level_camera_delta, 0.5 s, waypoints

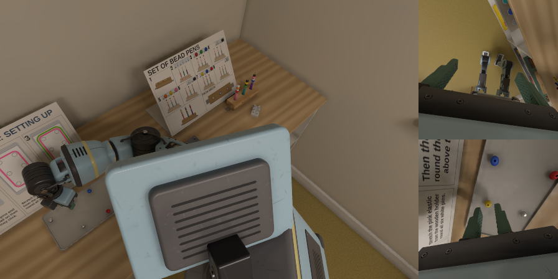R -412 914 309, 0 100 0, 96 0 -28, 24. L -126 697 -63, 0 100 0, 5 0 100, 110. Base. Camera 1741, 7 83 55, 100 -8 0

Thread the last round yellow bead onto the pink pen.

R500530502500500500500 L500500500 B500500500
